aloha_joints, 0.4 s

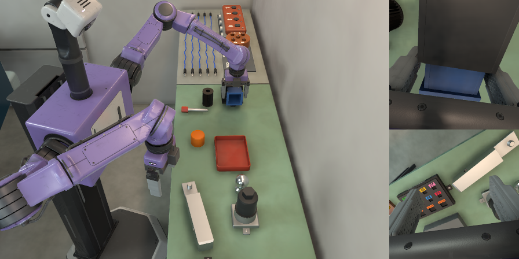R joints 150 48 61 115 -12 -113 94, 386 -175 306, 0 0 -100, 0 100 0, 94. L joints 165 64 -7 97 -46 -78 -45, 439 522 80, -1 4 -100, 95 30 0, 88. Torso joints 729. Base. Camera 651 -711 1044, -22 69 -69, 95 30 -1
[2.877, 1.115, -0.121, 1.701, -0.803, -1.367, -0.788, 0.94, 2.620, 0.844, 1.057, 2.014, -0.207, -1.967, 1.649, 1.00, 0.729, 0.000, 0.000, 0.000]

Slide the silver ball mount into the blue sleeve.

[2.967, 0.924, -0.199, 1.689, -0.574, -1.396, -0.875, 0.94, 2.620, 0.844, 1.057, 2.013, -0.207, -1.969, 1.648, 1.00, 0.729, 0.000, 0.000, 0.000]
